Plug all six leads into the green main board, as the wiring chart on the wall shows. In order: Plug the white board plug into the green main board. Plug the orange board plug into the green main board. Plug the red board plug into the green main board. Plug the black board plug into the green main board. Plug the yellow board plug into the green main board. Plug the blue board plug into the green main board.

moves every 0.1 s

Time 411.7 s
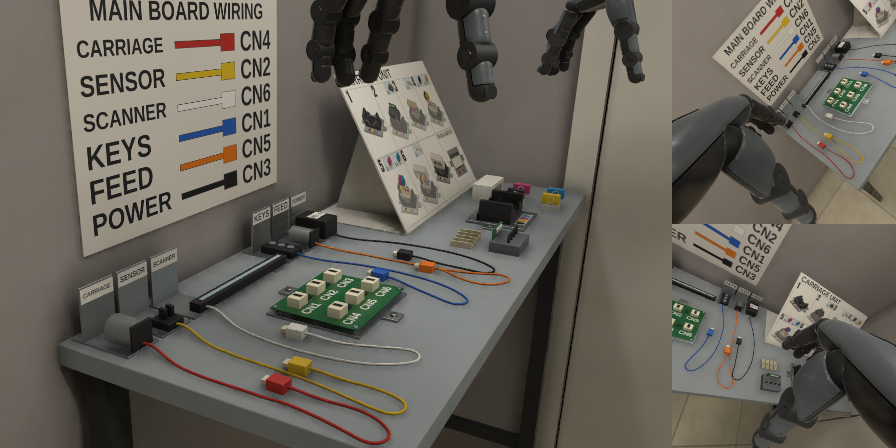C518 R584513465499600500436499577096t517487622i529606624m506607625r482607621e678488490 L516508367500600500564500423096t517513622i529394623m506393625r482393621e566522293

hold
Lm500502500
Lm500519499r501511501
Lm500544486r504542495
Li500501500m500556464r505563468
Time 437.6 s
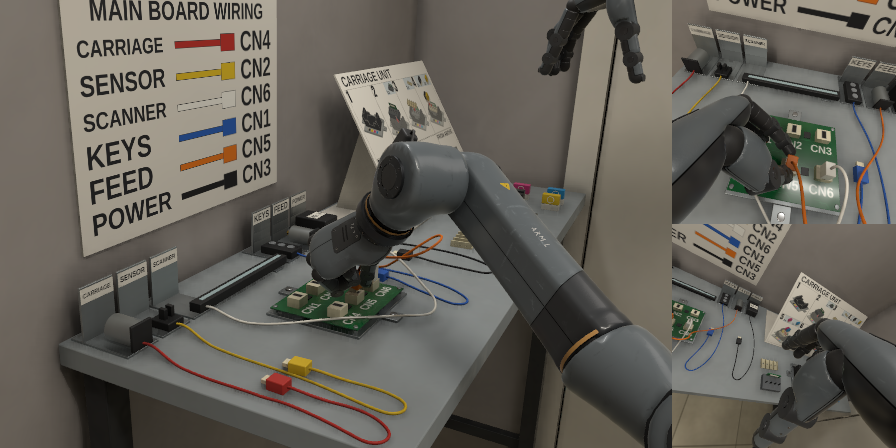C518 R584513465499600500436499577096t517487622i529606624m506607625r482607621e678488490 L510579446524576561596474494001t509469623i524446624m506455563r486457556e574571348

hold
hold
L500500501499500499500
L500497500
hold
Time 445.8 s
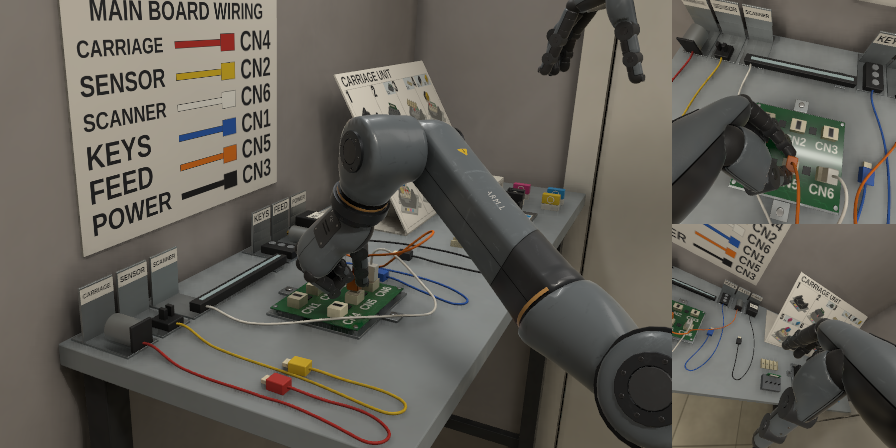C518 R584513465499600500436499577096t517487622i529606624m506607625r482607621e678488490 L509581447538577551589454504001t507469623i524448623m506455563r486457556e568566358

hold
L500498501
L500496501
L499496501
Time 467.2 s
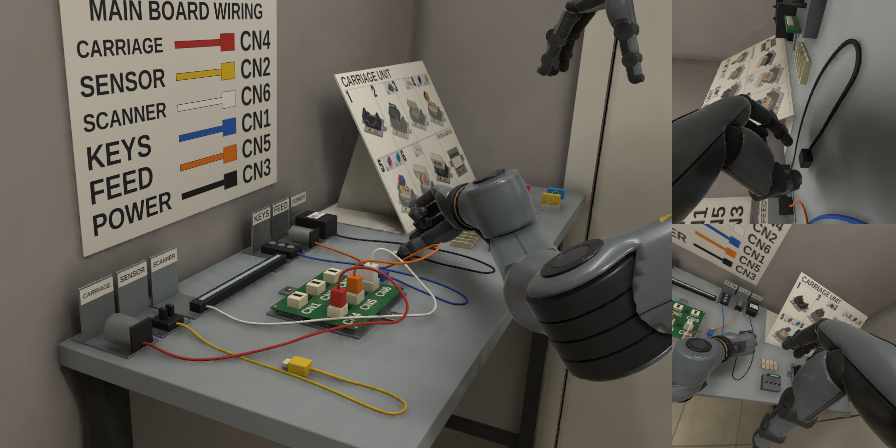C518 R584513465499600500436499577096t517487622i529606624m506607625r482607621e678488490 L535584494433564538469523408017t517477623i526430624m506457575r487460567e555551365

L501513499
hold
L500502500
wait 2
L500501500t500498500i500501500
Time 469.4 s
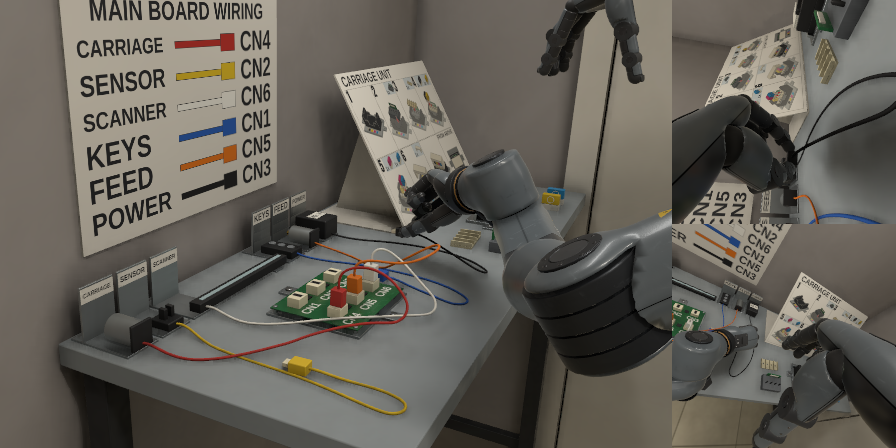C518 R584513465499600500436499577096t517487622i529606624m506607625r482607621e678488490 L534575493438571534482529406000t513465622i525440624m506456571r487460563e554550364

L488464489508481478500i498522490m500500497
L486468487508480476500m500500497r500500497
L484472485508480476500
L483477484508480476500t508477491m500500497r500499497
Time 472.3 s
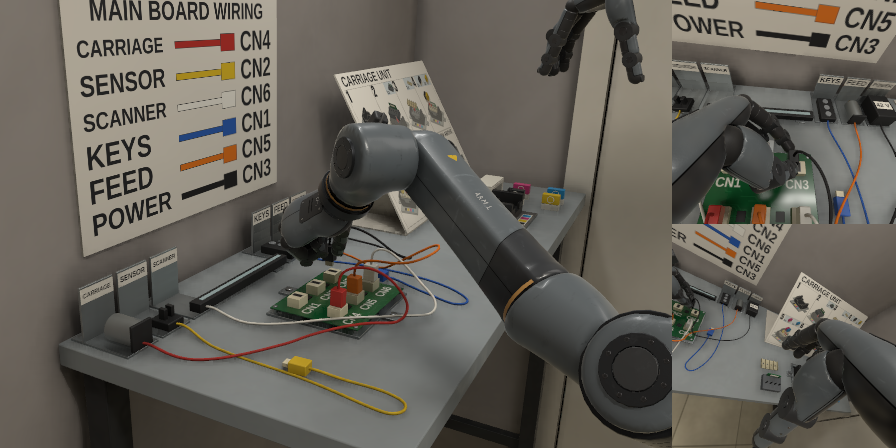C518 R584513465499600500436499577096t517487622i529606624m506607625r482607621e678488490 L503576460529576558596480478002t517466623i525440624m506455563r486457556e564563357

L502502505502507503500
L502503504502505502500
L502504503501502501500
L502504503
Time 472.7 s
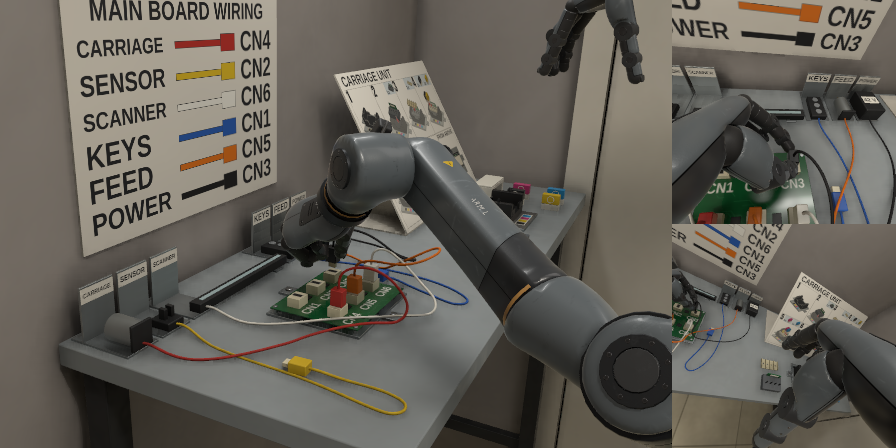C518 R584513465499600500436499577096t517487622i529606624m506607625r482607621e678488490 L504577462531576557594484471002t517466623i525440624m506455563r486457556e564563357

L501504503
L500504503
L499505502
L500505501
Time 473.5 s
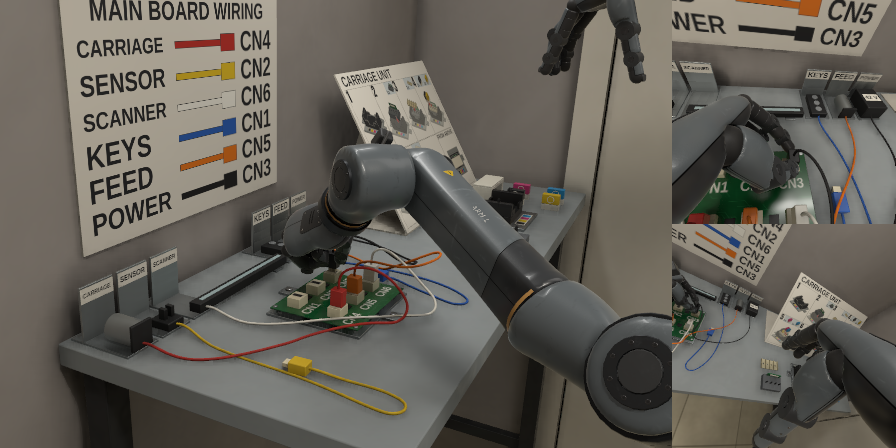C518 R584513465499600501436499577096t517487622i529606624m506607625r482607621e678488490 L504580463530575558594485471002t518466623i525440624m506455563r486457556e565563357

L501513501
L501515502
L502515502
L502515502t503476490
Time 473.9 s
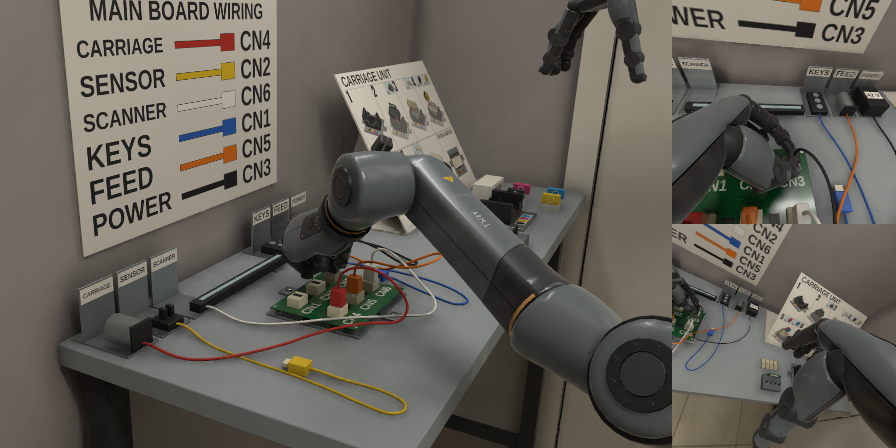C518 R584513465499600501436499577096t517487622i529606623m506607625r482607621e678488490 L504581463530575559594485471002t519466623i525440624m506455563r486457556e565564357

L501516502
L501518502t501476490
L502520502
L499502501498500499500
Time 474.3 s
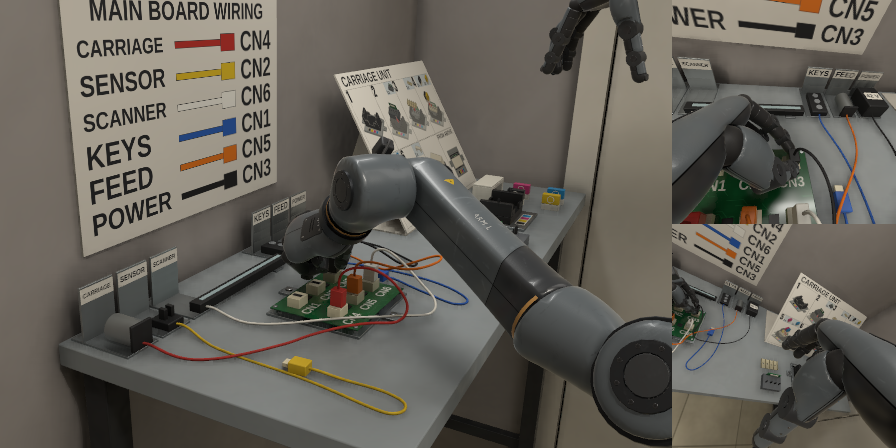C518 R585513464499600501436499577096t517487622i529606624m506607625r482607621e678488490 L504582463530575559595486471002t518467623i525440624m506455563r486457556e566564357

hold
hold
hold
L500503500500500500500
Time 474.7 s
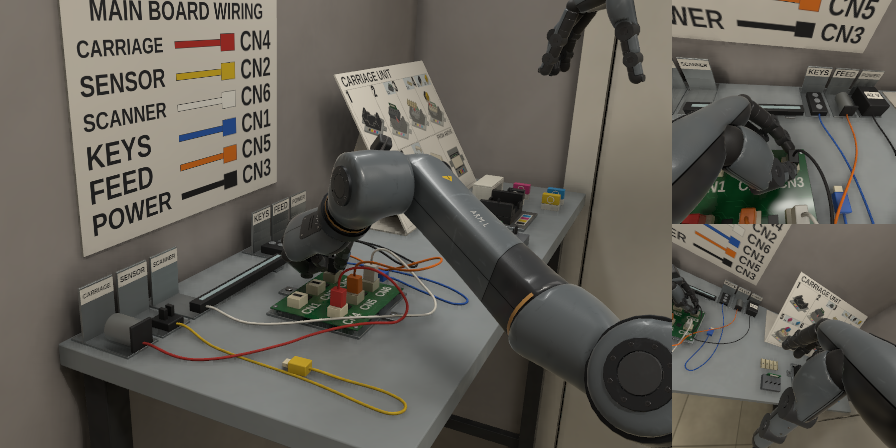C518 R584513465499600500436499577096t517487622i529606624m506607625r482607621e678488490 L504581463530575558594484471002t516466623i525441624m506455563r486457556e565564358

R499501500
L501501500499500500500
L501499499
L501498500
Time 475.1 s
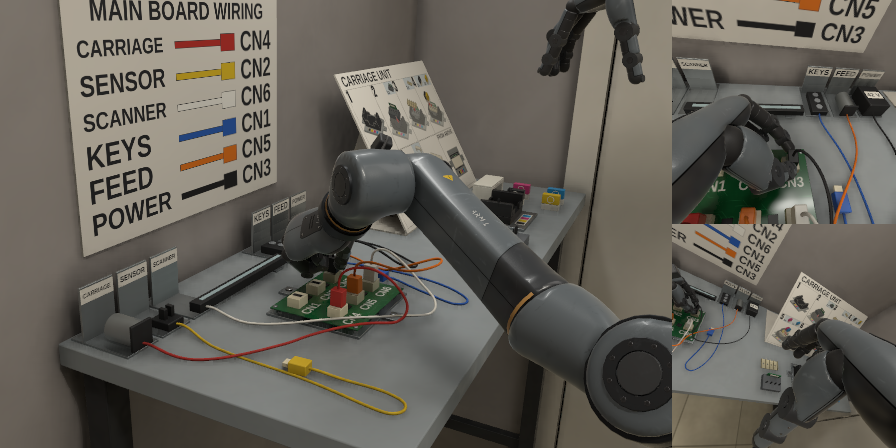C518 R584513465499600500436499577096t517487622i529606624m506607625r482607621e678488490 L504581463530576558594484471002t515466623i525441624m506455563r486457556e565564357

Lt506476491
L501498499500501500500
hold
L500498500
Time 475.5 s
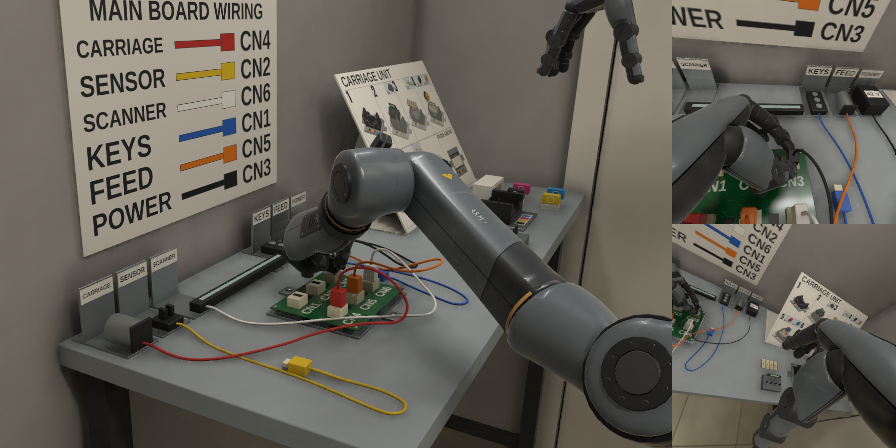C518 R584513465499600500436499577096t517487622i529606624m506607625r482607621e678488490 L504581463531576557594484471001t516466623i525440624m506455563r486457556e565564357

Lt503488496i499512495
L501499500t500499500i500500501
L501500500t500501500i500499500
Lt500501500i500499500
L500497499t500502499i500499499
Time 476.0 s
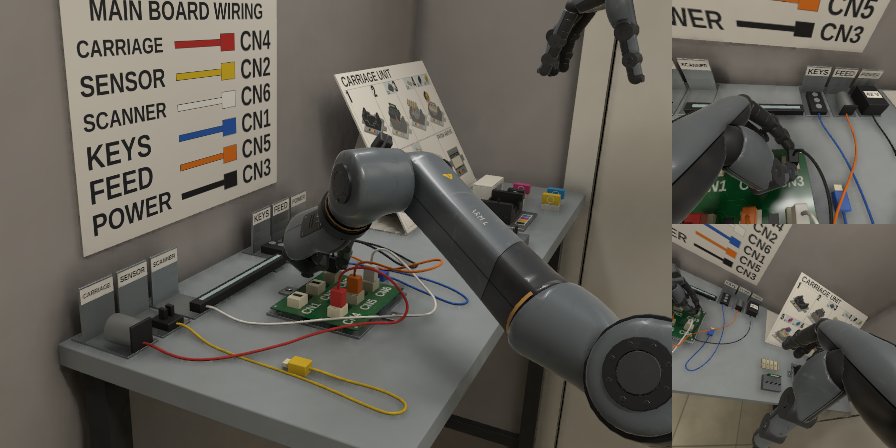C518 R584513465499600500436499577096t517487622i529606624m506607625r482607621e678488490 L504581463531576557594484471005t515468623i525437625m506455563r486457556e565564357

R500500501 L499491497t500502500i500498500
L497482490499502503500t501508500i501492500m500501504r500501504
L495475482498505507500t501508501i501492500m500501507r500502506
L495472476496510514500i500496500m500501509r500502508
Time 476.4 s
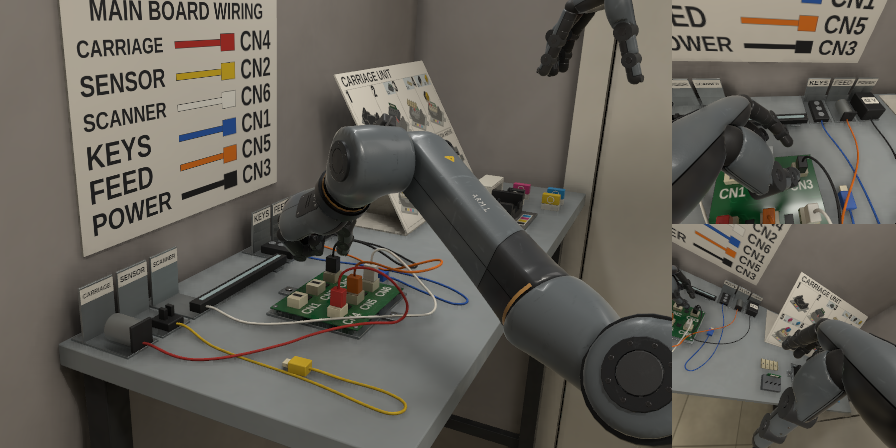C518 R584513465499600500436499577096t517487622i529606624m506607625r482607621e678488490 L502573458528579555594491466015t516475623i526430625m506457569r487459561e563562354

L496476473494515520500m500500506
L497482471492518524500m500500504r500500504
L498486471492520526500
L499490473492520527500m500500502
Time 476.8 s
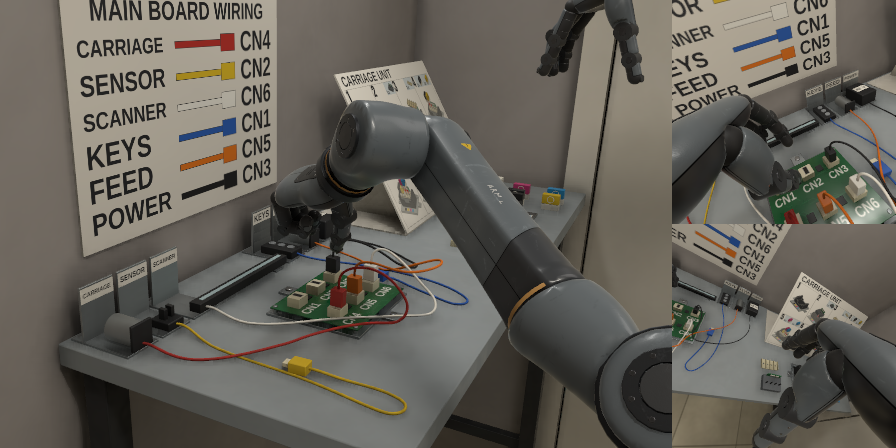C518 R584513465499600500436499577096t517487622i529606624m506607625r482607621e678488490 L500566445508591540579519442016t516477624i526431625m506457574r487460566e560559341

L500494473492520527500r500500501
L501497474492520526500
L501498474492520526500
L501500474492520527500
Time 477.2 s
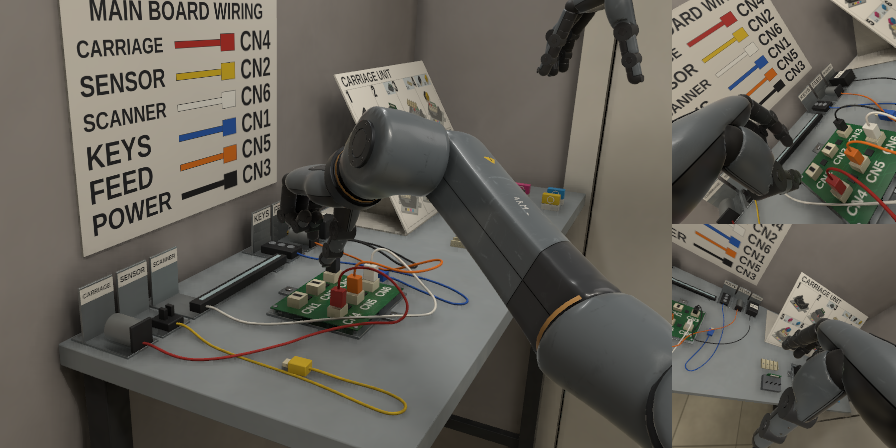C518 R584513465499600500436499577096t517487622i529606624m506607625r482607621e678488490 L499564433481593531547537420016t516477624i526431625m506457575r487460567e560553325

L500502473492520527500
L500504472492520527500
L501506472492519526500
L501509471492519526500e507464462
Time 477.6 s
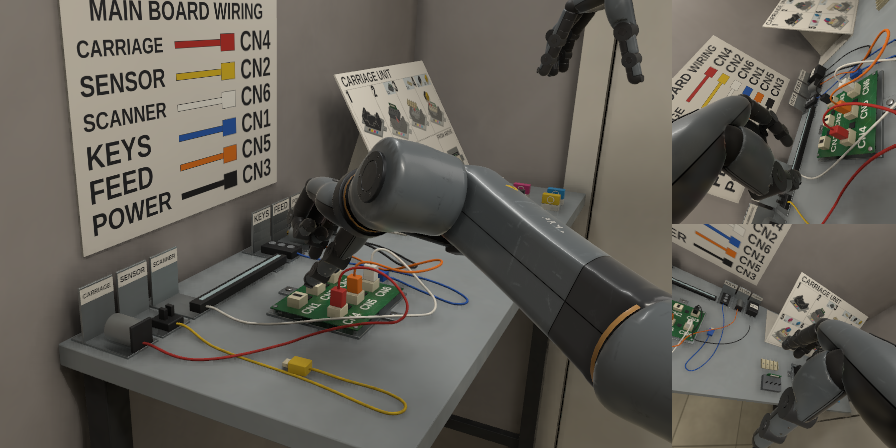C518 R584513465499600500436499577096t517487622i529606624m506607625r482607621e678488490 L498566421453583531506538408016t516477624i526431625m506457575r487460567e563544308

L500512469492519526500
L500514469493518524500
L500517470494516521500
L499518477495512515500
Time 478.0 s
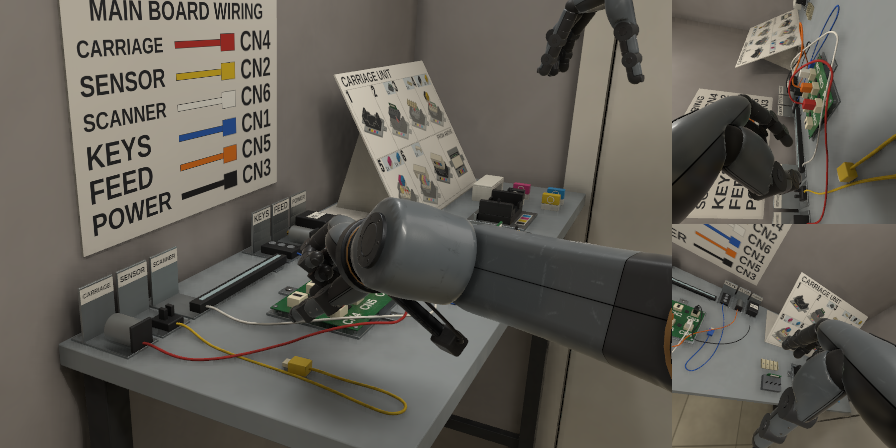C518 R584513465499600500436499577096t517487622i529606623m506607625r482607621e678488490 L497572408436567538472525407016t516477624i526431625m506457575r487460567e565525296

L499517486497506508500
L499512494499502503500
hold
hold
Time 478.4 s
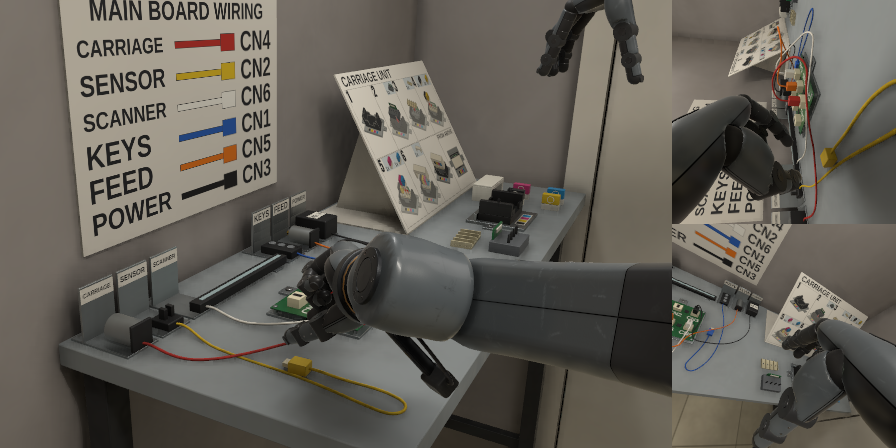C518 R584513465499600500436499577096t517487622i529606624m506607625r482607621e678488490 L496575406434564539467522408016t516477624i526431625m506457575r487460567e565521295

hold
L501508500500499500500
L501516500500498500500
L500521500
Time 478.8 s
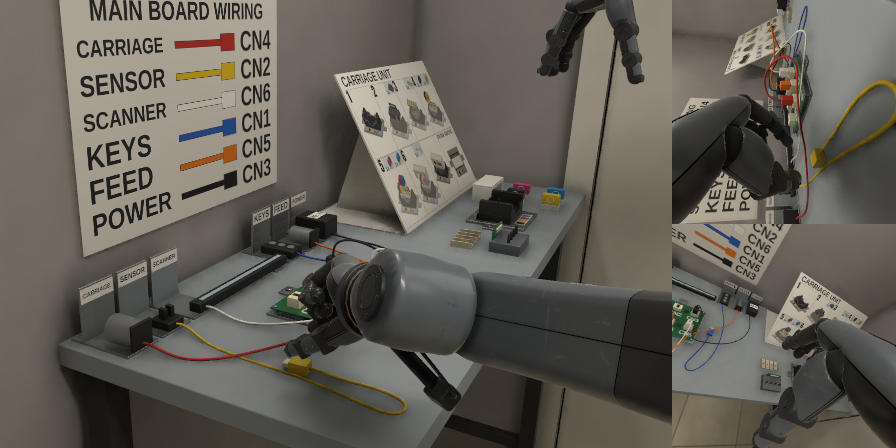C518 R584513465499600500436499577096t517487622i529606624m506607625r482607621e678488490 L496579406433564538469522408016t516477624i526431625m506457575r487460567e566525295

L500521501500499500500
L500518500
R501500500 L501511500
L500505499
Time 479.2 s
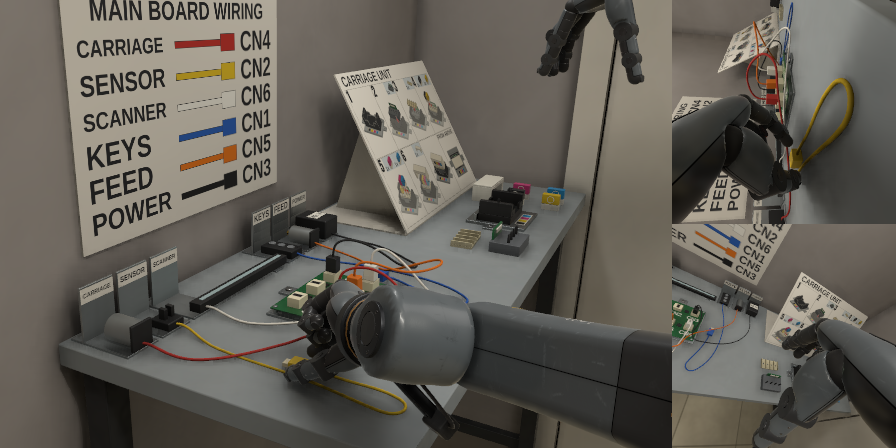C518 R584513465499600500436499577096t517487622i529606624m506607625r482607621e678488490 L497587406433564537470522407016t516477624i526431625m506457575r487460567e567531296

L500501500
hold
hold
L500501500t501497500i500502500
Lt501495500i500504500
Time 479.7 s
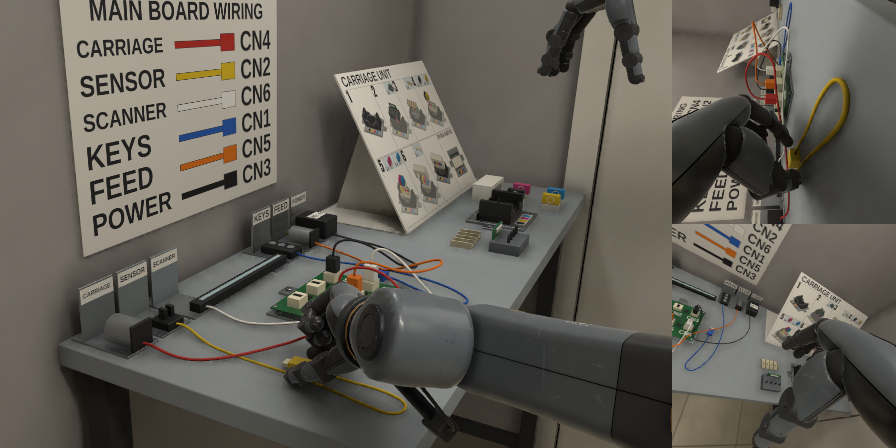C518 R584513465499600500436499577096t517487622i529606624m506607625r482607621e678488491 L496587406433564537470522407015t517475624i525432625m506457575r487460567e567532296

L500501500t500495500
Lt500496500i500504500
Lt500496500i500504500
Lt500496500i500504500
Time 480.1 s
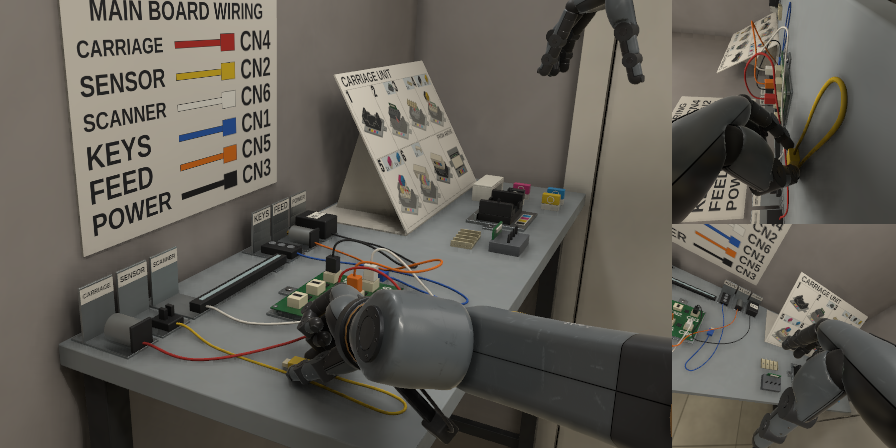C518 R584513465499600500436499577096t517487622i529606624m506607625r482607621e678488491 L496587406433564537470522407008t517471624i525436625m506457575r487460567e567532296

Lt500496500i500504500
Lt500496500i500505500
Lt501496499i500504499
Lt502486496i499514495m500500498r500500498
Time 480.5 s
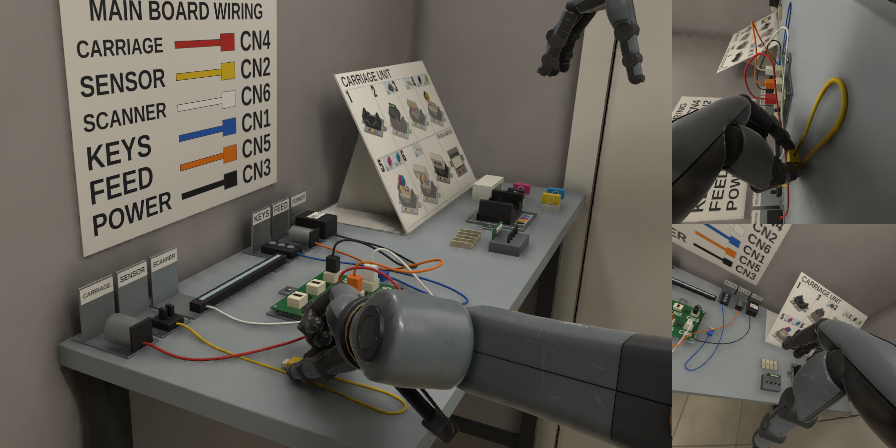C518 R584513465499600500436499577096t517487622i529606624m506607625r482607621e678488491 L496587406433564537470522407003t517468624i525439625m506457575r487460567e567532296

Lt503476491i498523490m500500497r500500497
L501499500t503473489i498526488
L501493501m500500497r500500497
L500486502501498498500m500500497r500500497
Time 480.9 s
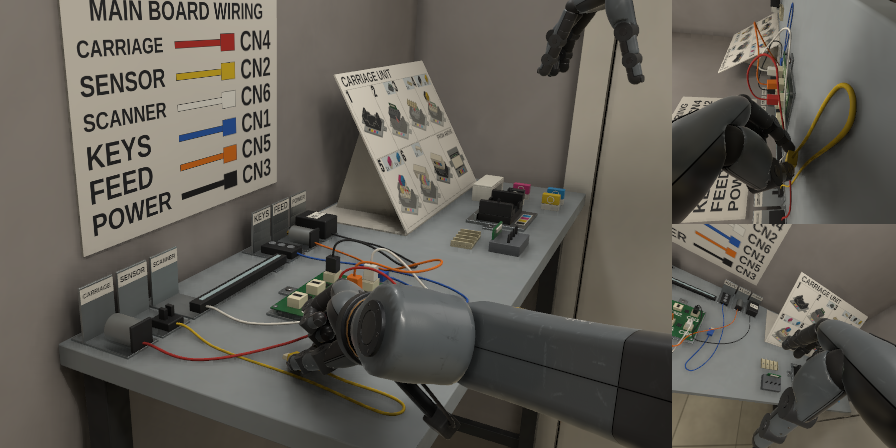C518 R584513465499600500436499577096t517487622i529606623m506607625r482607621e678488491 L496585406433564537470523407000t512465623i525441624m506457571r487460563e567532296

L499478506503493492500m500500497
L499473510505487485500t508476491m500500497r500500497
L498471514507482479500
L498473517509479475500m500500497r500500497
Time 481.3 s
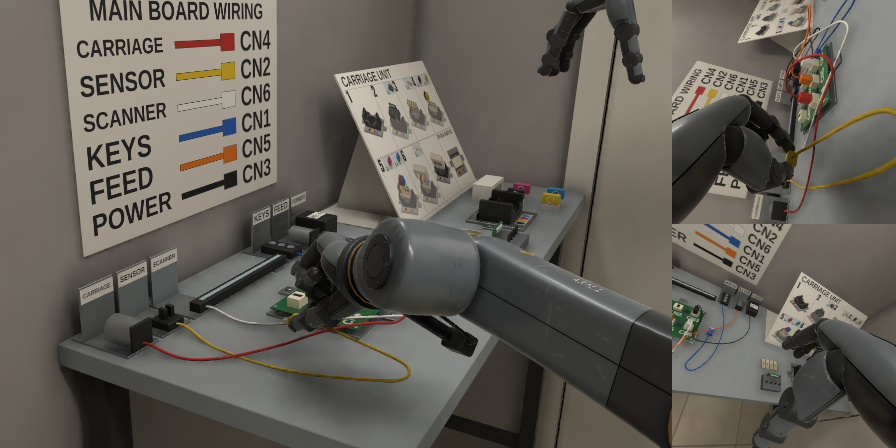C518 R584513465499600500436499577096t517487622i529606624m506607625r482607621e678488490 L496575411444577530497535406000t511465623i525441624m506456568r487459560e570540298

L497477520509478474500
L497481521509478474500m500500497r500499498
L496485522509477474500
L497488522509477474500
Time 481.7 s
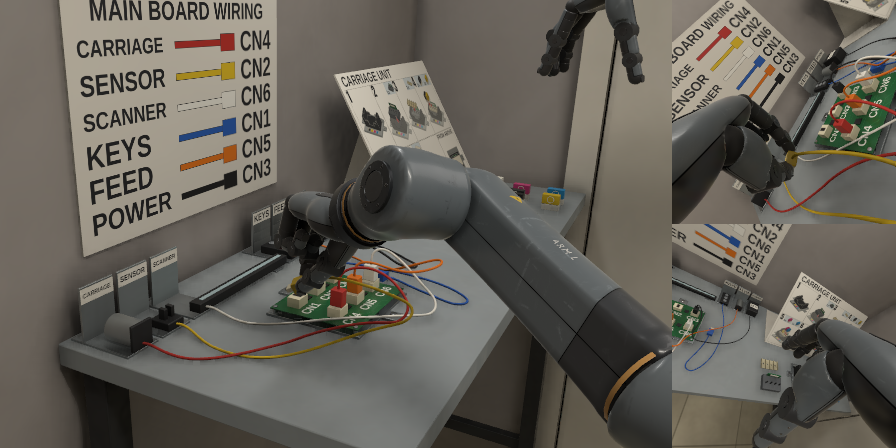C518 R584513465499600501436499577096t517487622i529606624m506607625r482607621e678488490 L496568420469591527542539418000t511465623i525441624m506456565r487459557e569555313

L497490521509478475500m500499499r500499499
L497491521510478475500
L496494522510478474500
L496496523509477474500
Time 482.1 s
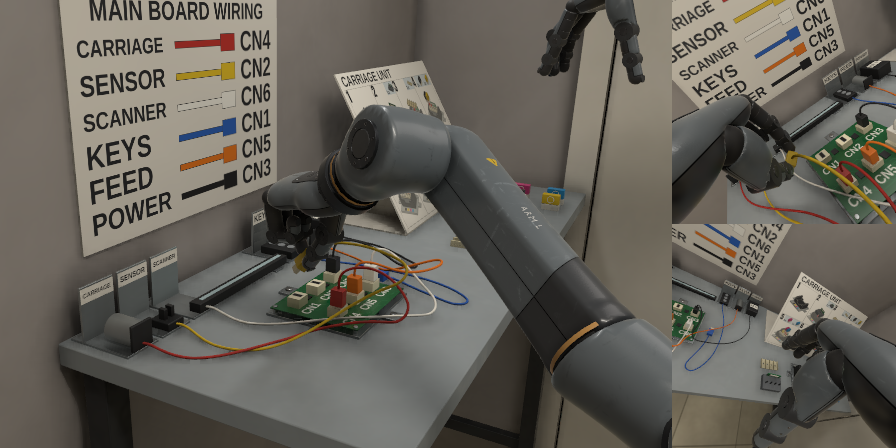C518 R584513465499600501436499577096t517487622i529606624m506607625r482607621e678488490 L496565429496594534578524442000t511465623i525441624m506456564r486458557e566561330

L497499524509477474500
L497502524509478474500
L497505524509478475500
L497509525509479476500
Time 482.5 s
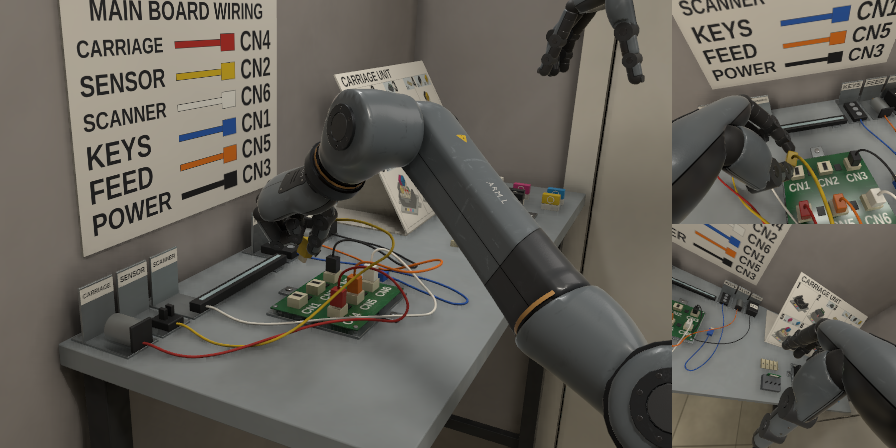C518 R584513465499600501436499577096t517487622i529606624m506607625r482607621e678488490 L495566441518586548596495473000t511465623i525441624m506456564r486458557e564563347

L498515523508481478500
L498519519507484481500
L499519513504490489500
L499516506502496496500
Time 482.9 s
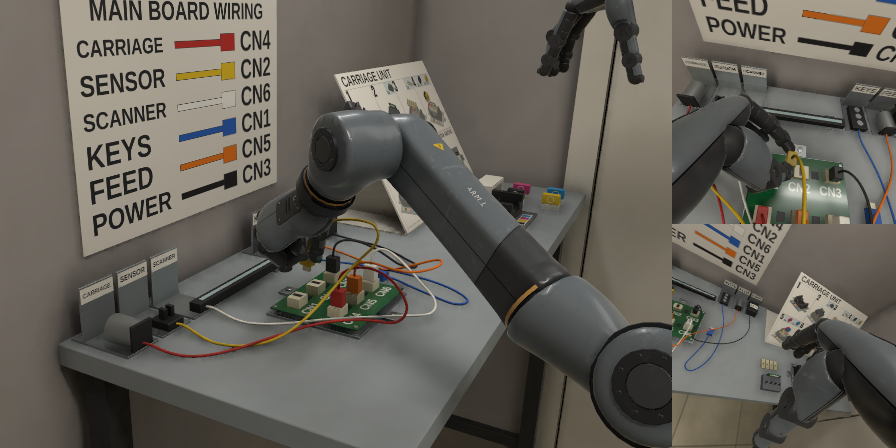C518 R584513465499600500436499577096t517487622i529606624m506607625r482607621e678488490 L495574448527576559596474490000t511465623i525441624m506456564r486458557e566564358

L500509501
hold
hold
hold
L501500501500499500500t509475491r500499500
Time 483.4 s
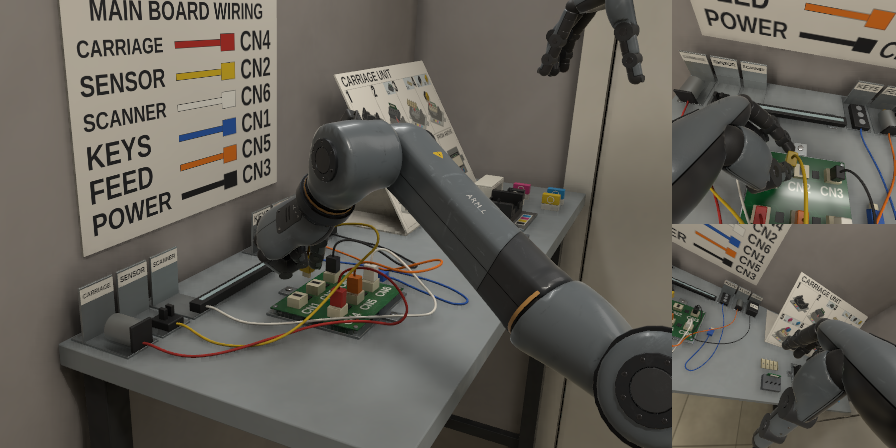C518 R584513465499600500436499577096t517487622i529606624m506607625r482607621e678488490 L495575448527576559596474490000t511465623i525441624m506456564r486458557e567565358

L502501503500498499500
L503502504500498499500
L504502504500497499500
L504502504
